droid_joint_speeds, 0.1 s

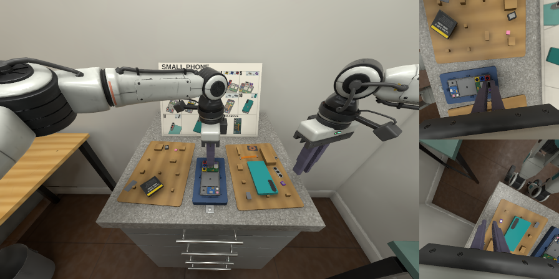R joints 118 55 -115 107 -75 84 -150, 439 -273 67, 0 0 -100, -31 95 0, 17. L joints 102 6 -102 73 105 -83 -27, 503 -3 35, 0 0 -100, 100 -2 0, 9. Torso joints 310. Base. Head 0 40. Camera 155 0 418, 77 0 -64, 0 -100 0

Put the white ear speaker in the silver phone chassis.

[0.00, 0.00, 0.00, -0.01, 0.00, 0.00, -0.01, 0.86, 0.00, 0.00, 0.00, -0.01, 0.00, 0.00, 0.00, 0.89, 0.000, 0.000, 0.000, 0.00, 0.00, 0.00]
